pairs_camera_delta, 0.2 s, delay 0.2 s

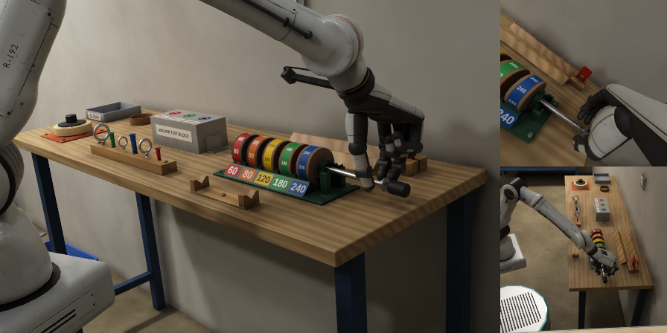R 236 18 1079, 10 95 29, 74 -26 62, 36, tips 21 38 176, 34 95 177, 9 95 178, -14 57 93, -30 56 83. Base. Camera 417, -9 -95 -30

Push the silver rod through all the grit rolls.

position x=+47 y=+15 z=-56 rotation rx=+0.7 ry=+0.1 rz=+0.7 grip=+1 thumb thumb_x=+0 thumb_y=+0 thumb_z=+0 index index_x=+0 index_y=+0 index_z=+0 middle middle_x=+0 middle_y=+0 middle_z=+0 ring ring_x=+0 ring_y=+1 ring_z=-1 little little_x=+0 little_y=-1 little_z=+1 | base forward=+0 left=+0 turn_left=+0.0
